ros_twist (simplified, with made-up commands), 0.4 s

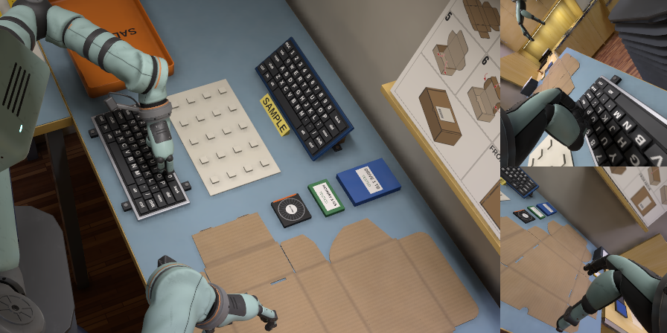R 447 -259 201, -1 0 -100, 100 0 -1, 81, tips 13 -10 103, 18 89 104, 3 90 105. L 415 188 31, 0 0 -100, -18 98 0, 0, tips 18 -37 68, 15 -40 104, 5 -37 63. Base. Camera 237 -795 1393, 21 56 -80, 96 -26 7

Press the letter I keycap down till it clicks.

right_twist: {linear: {x: -0.004, y: -0.002, z: 0.002}, angular: {x: 0.00, y: 0.00, z: 0.00}}
right_gripper: {position: 0.081}
right_thumb: {thumb_x: 0.000, thumb_y: 0.000, thumb_z: 0.000}
right_index: {index_x: 0.000, index_y: 0.000, index_z: 0.000}
right_middle: {middle_x: 0.000, middle_y: 0.000, middle_z: 0.000}
left_twist: {linear: {x: -0.010, y: 0.034, z: -0.056}, angular: {x: 0.00, y: 0.00, z: 0.00}}
left_gripper: {position: 0.000}
left_thumb: {thumb_x: 0.000, thumb_y: 0.000, thumb_z: 0.000}
left_index: {index_x: 0.001, index_y: 0.003, index_z: 0.001}
left_middle: {middle_x: 0.000, middle_y: 0.000, middle_z: 0.000}
cmd_vel: {linear: {x: 0.000, y: 0.000}, angular: {z: 0.000}}
